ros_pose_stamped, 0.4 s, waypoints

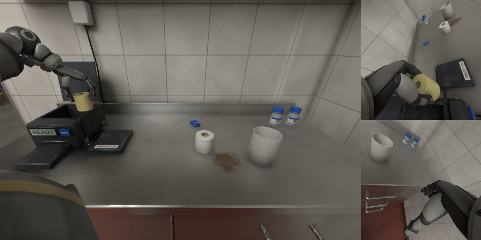R 603 -100 166, -7 0 -100, 100 0 -7, 81, tips 13 -10 103, 18 89 104, 3 90 105, -11 90 102, -24 88 86. L 419 674 175, -1 0 -100, -97 26 1, 45, tips 13 -12 104, 17 -69 105, 3 -69 105, -10 -64 102, -23 -65 92. Camera 304 65 342, 63 63 -45, 71 -71 0
right_pose: {position: {x: 0.6029, y: -0.1002, z: 0.1655}, orientation: {x: -0.706, y: -0.707, z: 0.024, w: 0.025}}
right_gripper: {position: 0.0806}
right_thumb: {thumb_x: 0.0125, thumb_y: -0.0104, thumb_z: 0.1033}
right_index: {index_x: 0.0178, index_y: 0.0890, index_z: 0.1043}
right_middle: {middle_x: 0.0033, middle_y: 0.0896, middle_z: 0.1053}
right_ring: {ring_x: -0.0105, ring_y: 0.0899, ring_z: 0.1022}
right_little: {little_x: -0.0237, little_y: 0.0878, little_z: 0.0858}
left_pose: {position: {x: 0.4191, y: 0.6739, z: 0.1751}, orientation: {x: 0.608, y: -0.794, z: -0.003, w: 0.001}}
left_gripper: {position: 0.0446}
left_thumb: {thumb_x: 0.0131, thumb_y: -0.0118, thumb_z: 0.1044}
left_index: {index_x: 0.0174, index_y: -0.0686, index_z: 0.1054}
left_middle: {middle_x: 0.0032, middle_y: -0.0694, middle_z: 0.1053}
left_ring: {ring_x: -0.0104, ring_y: -0.0640, ring_z: 0.1025}
left_little: {little_x: -0.0228, little_y: -0.0651, little_z: 0.0920}

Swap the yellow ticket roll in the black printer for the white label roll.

right_pose: {position: {x: 0.6031, y: -0.1004, z: 0.1654}, orientation: {x: -0.706, y: -0.707, z: 0.024, w: 0.025}}
left_pose: {position: {x: 0.5046, y: 0.5475, z: 0.1739}, orientation: {x: 0.557, y: -0.831, z: -0.002, w: 0.000}}
left_gripper: {position: 0.0296}
left_thumb: {thumb_x: 0.0138, thumb_y: -0.0290, thumb_z: 0.1013}
left_index: {index_x: 0.0168, index_y: -0.0580, index_z: 0.1044}
left_middle: {middle_x: 0.0032, middle_y: -0.0623, middle_z: 0.1041}
left_ring: {ring_x: -0.0103, ring_y: -0.0638, ring_z: 0.1024}
left_little: {little_x: -0.0228, little_y: -0.0649, little_z: 0.0920}
